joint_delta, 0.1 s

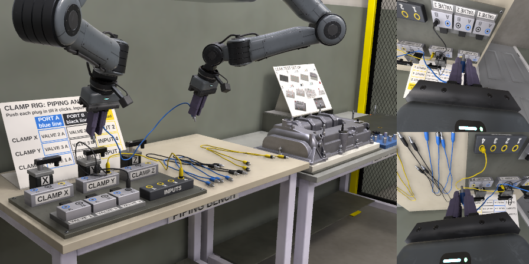R joints -43 38 -30 136 24 -63 18, 208 -205 253, 35 4 -93, -11 99 0, 12. L joints -31 51 -46 136 29 -65 30, 207 206 254, 36 -3 -93, 10 99 0, 12. Torso joints 772. Base. Camera -805 958 537, 63 -74 -22, -76 -65 2

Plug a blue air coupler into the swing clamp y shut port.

R500500500500500500500488 L500500500500500500500488 B491549483
